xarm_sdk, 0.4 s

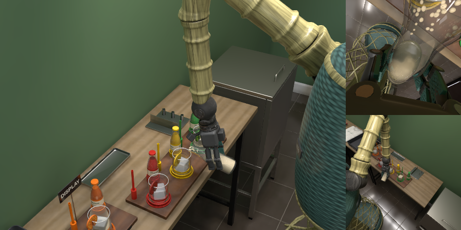R 410 -267 936, -24 4 -97, -13 -99 -1, 57. Base. Camera 463 911 1946, 8 -82 -57, -100 -9 0
arm.set_servo_cartesian([410.1, -267.1, 935.8, -179.5, 14.2, -7.5])
arm.set_gripper_position(435)
base.move(0.0, 0.0, 0.0)

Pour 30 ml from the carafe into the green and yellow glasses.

arm.set_servo_cartesian([414.2, -268.6, 943.1, -179.8, 21.3, -7.5])
arm.set_gripper_position(354)
